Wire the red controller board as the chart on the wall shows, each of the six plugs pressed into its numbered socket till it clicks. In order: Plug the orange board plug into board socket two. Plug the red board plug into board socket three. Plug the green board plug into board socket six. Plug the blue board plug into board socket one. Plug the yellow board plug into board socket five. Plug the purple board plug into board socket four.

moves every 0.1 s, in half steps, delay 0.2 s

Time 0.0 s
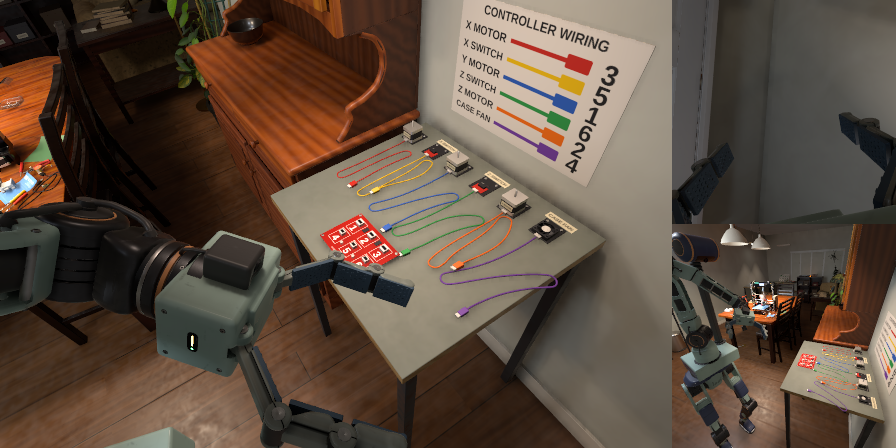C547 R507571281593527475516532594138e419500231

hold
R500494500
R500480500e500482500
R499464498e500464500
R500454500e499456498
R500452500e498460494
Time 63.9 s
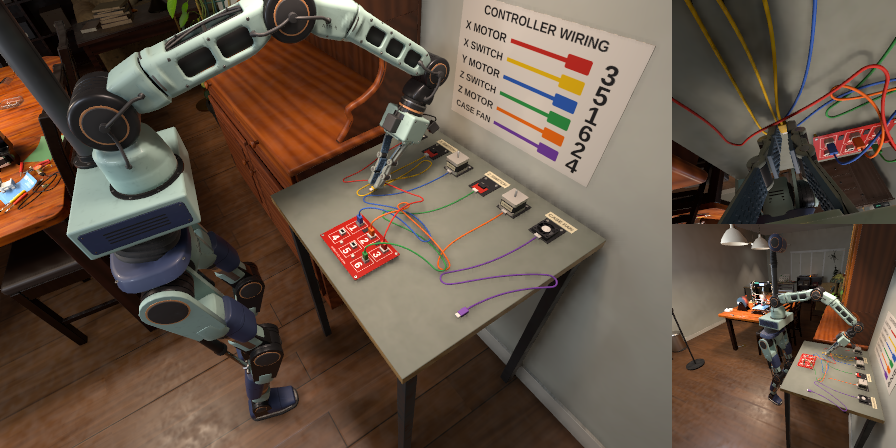C547 R509657434457586471555499416011e471549428

R477454447520500472500
R475464441520502472500
R474472439520502472500
R471480438519500470500
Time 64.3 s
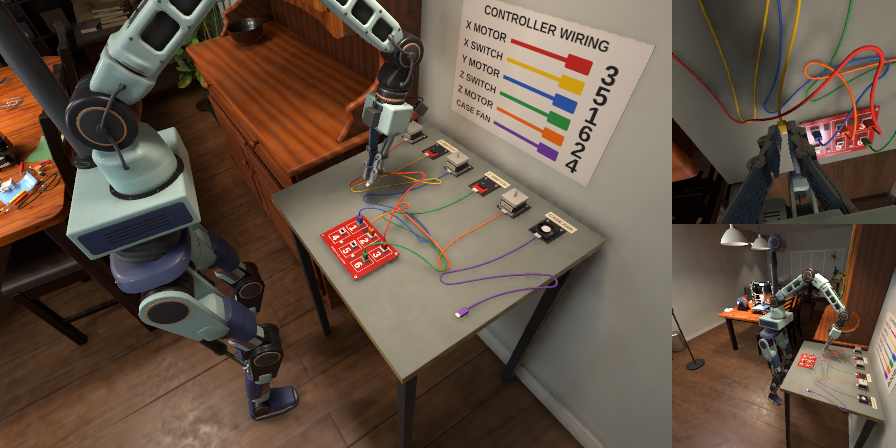C547 R506646424478596485554499416011e459520417

R473486437519500470500
R475494441521502471500
R475500443521502471500
R476504445520500472500
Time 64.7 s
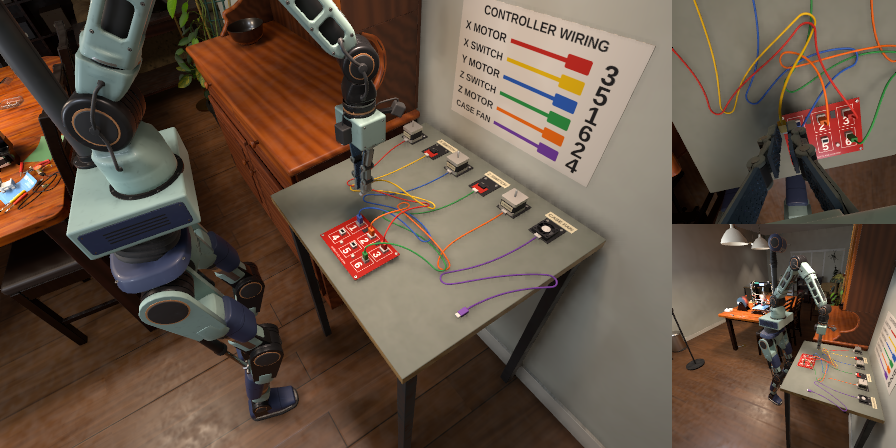C547 R500641410501600499554499416011e444503402

R481508454518500474500
R485510463515502478500
R486512467514502480500
R487514471516500479500
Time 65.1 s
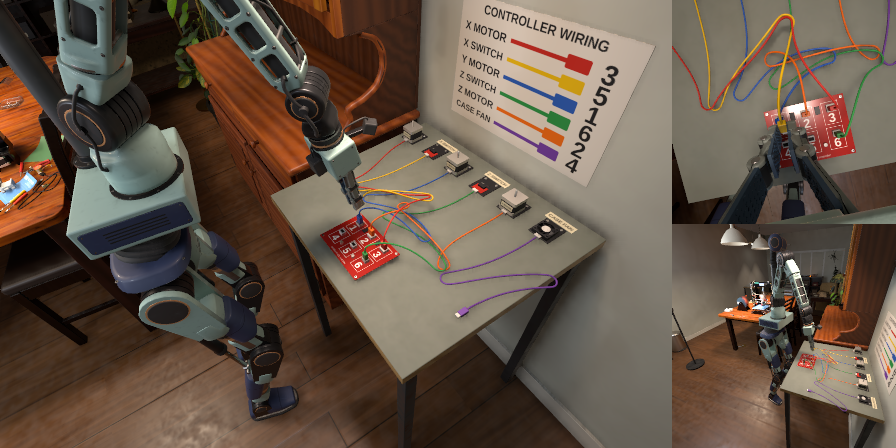C547 R495641398523596514553499415011e435498382

R489514470515500478500
R489516470517500475500
R486522473520500472500
R488526472522502467500
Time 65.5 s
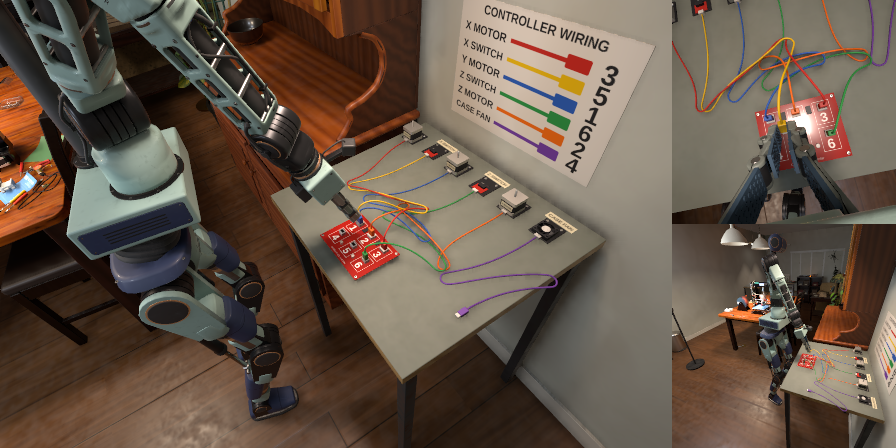C547 R492645391537590522552500415011e429504357

R489526476522502467500
R489526481521502469500
R493524486520502472500
R495524491515502478500
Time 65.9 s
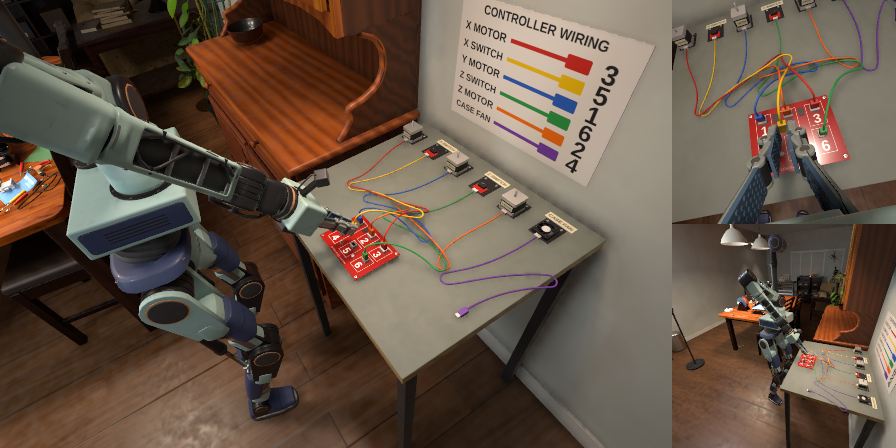C547 R489649385554578533552500415011e412528323

R496526495508502487500
R497524497504500494500
R499516498
R499508498
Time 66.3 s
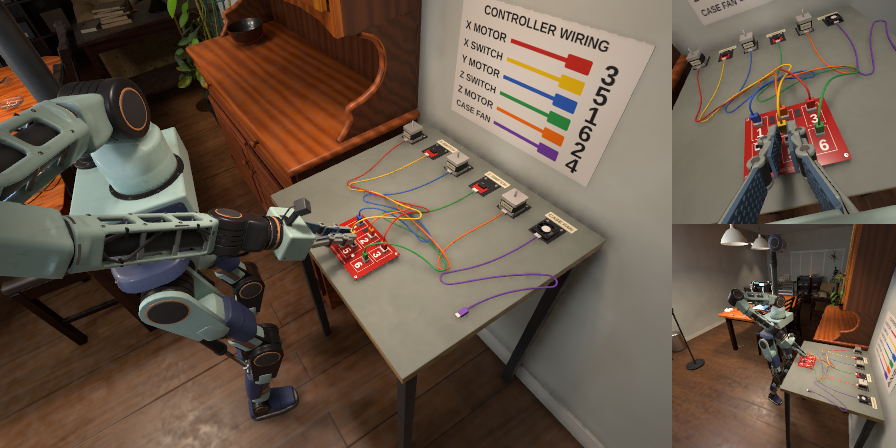C547 R487656383568561541551501414011e392555309

hold
hold
hold
R498504501
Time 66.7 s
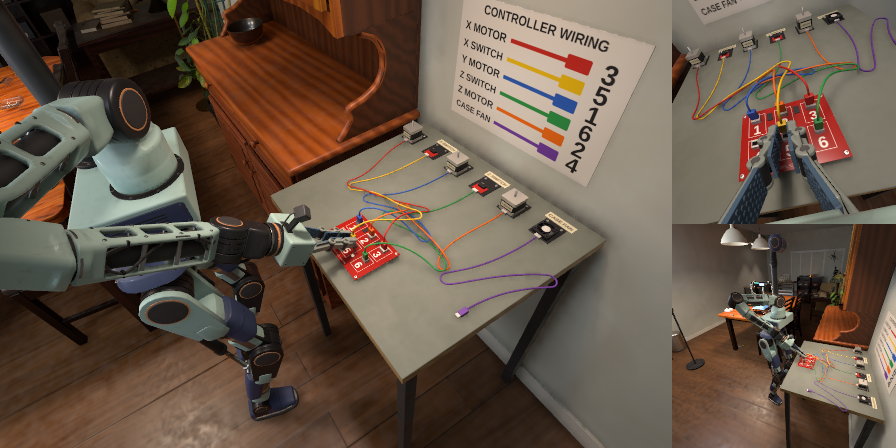C547 R487658382568560542552501414011e390559309

R498508501
R499508498
R499506498
R500506500
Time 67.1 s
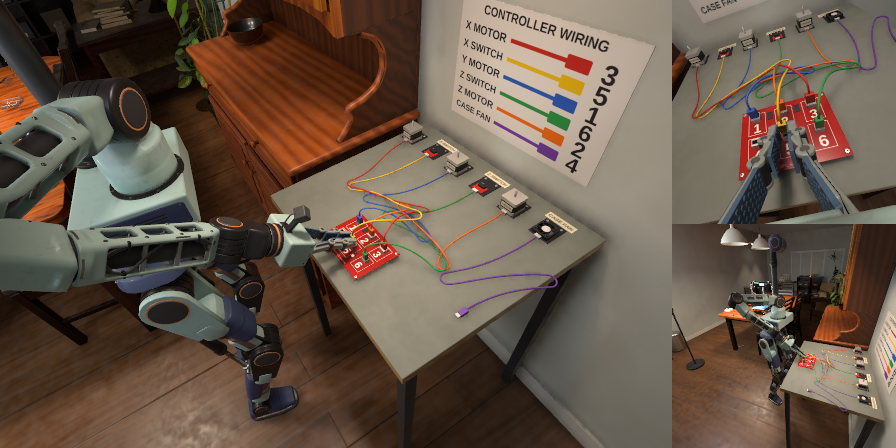C547 R486659382568560542552501414011e390559308

R500506500
R500506500
hold
hold
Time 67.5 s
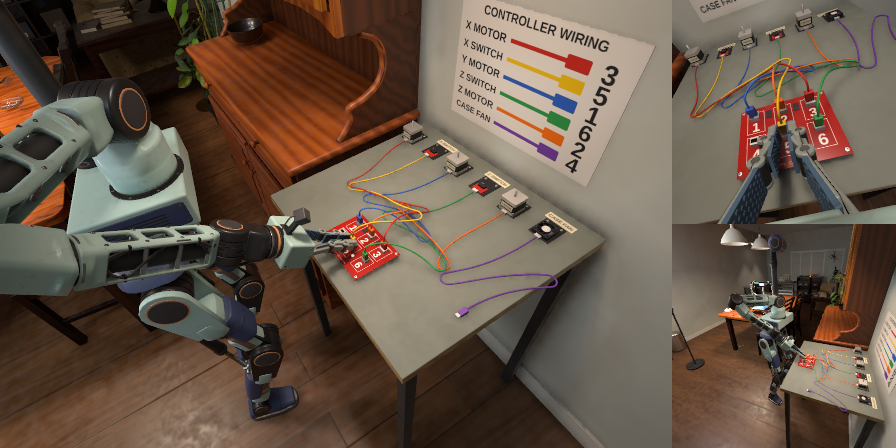C547 R486660382568560542552501414011e390561308

R500508500
R500510500
R500512500
R500514500
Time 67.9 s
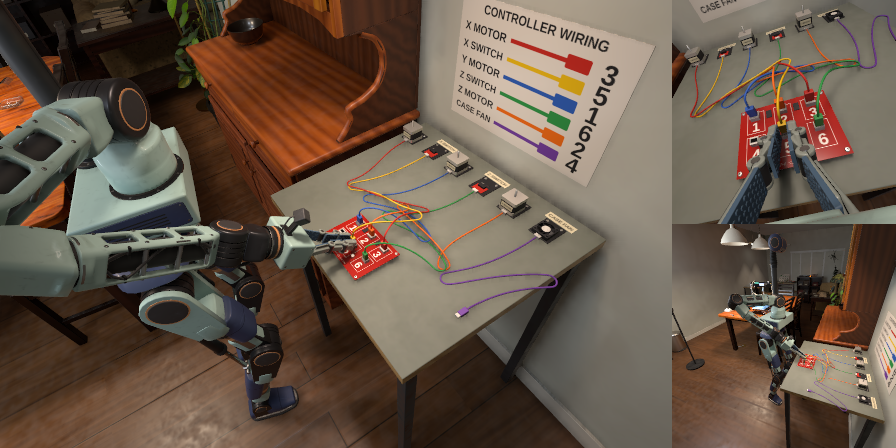C547 R486660382569559542552501414011e389561308

R500516500
R500518500
hold
hold
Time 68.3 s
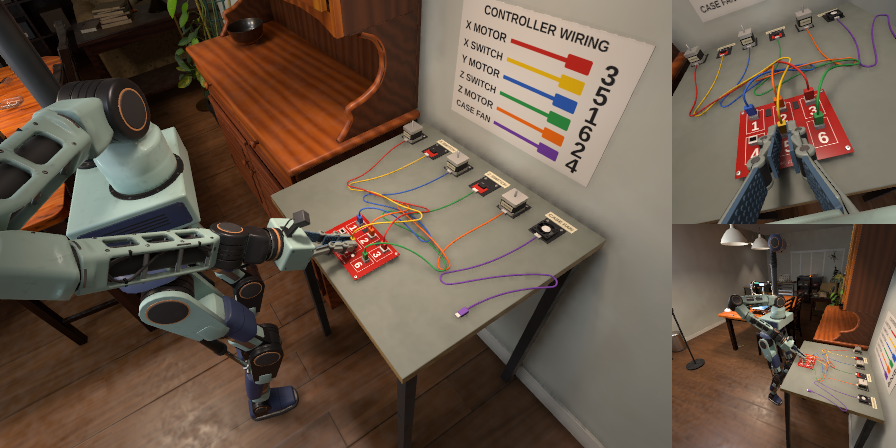C547 R486662382569559542552501414011e389563308

R502506499
R500500500499500503510
R500500500499500503507
hold
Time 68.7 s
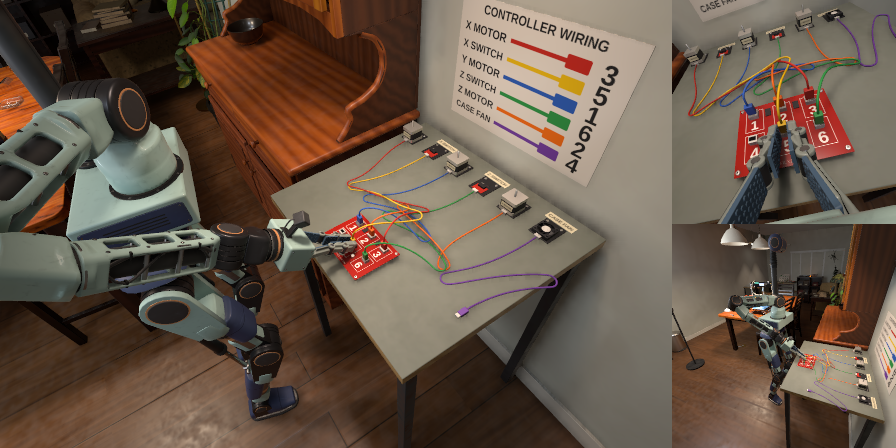C547 R486662382569559542552501414011e389563308

hold
hold
hold
R494490496499502504500
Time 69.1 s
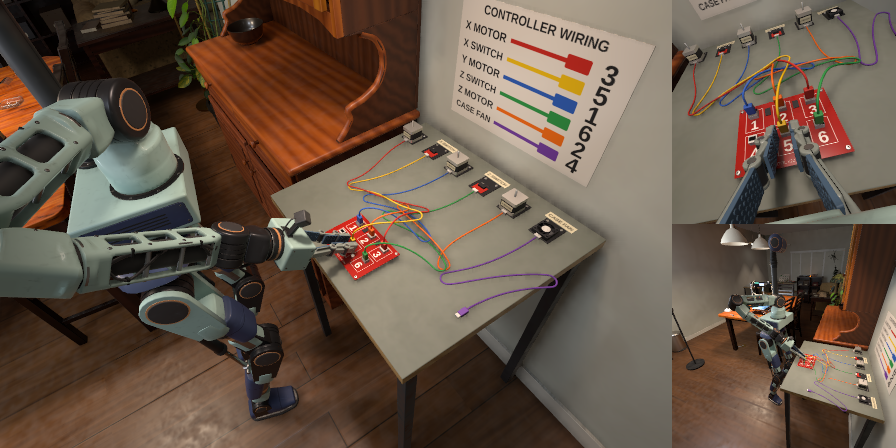C547 R486662382568560542552501414018e390562308

R487478492498506511500
R484470491497508520500
R487468492497510529500
R491464493497512533500
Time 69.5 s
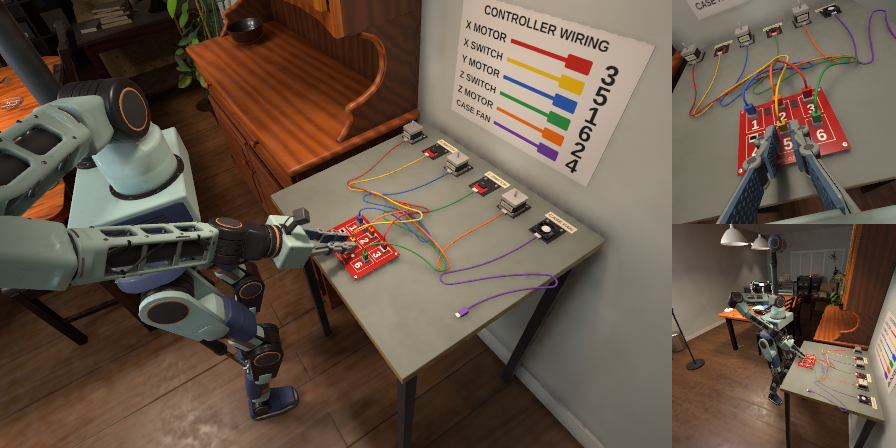C547 R485659381567563540550502413018e392555309

R495460491496514536500
R499462490495514534500
R501462485495514534500
R503464480496514536500
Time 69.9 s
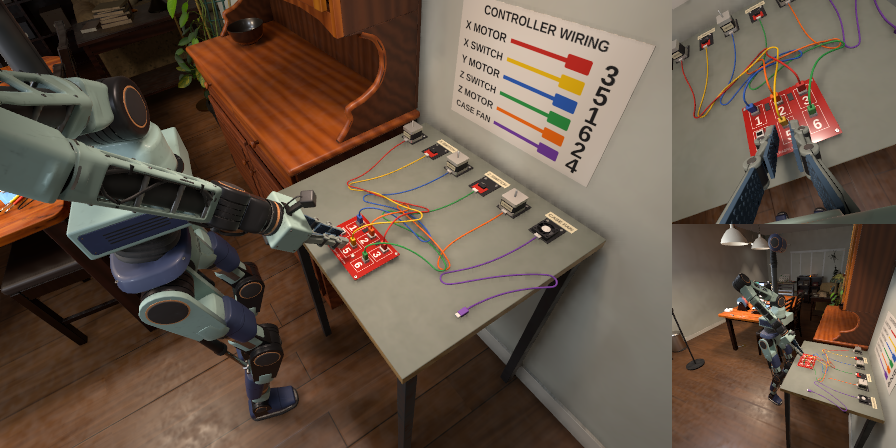C547 R483651379554578533540511409018e405526323

R506468475496514536500
R512472468495514534500
R514474463495512534500
R515478454496514536500
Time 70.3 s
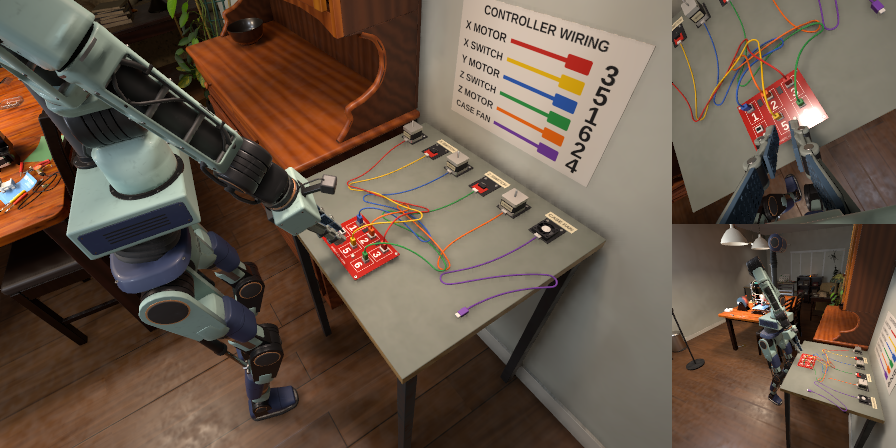C547 R484642375535590525526517405018e415504346

R518482449494514536500
R521486441493512534500
R522490437493514534500
R521494435493514534500
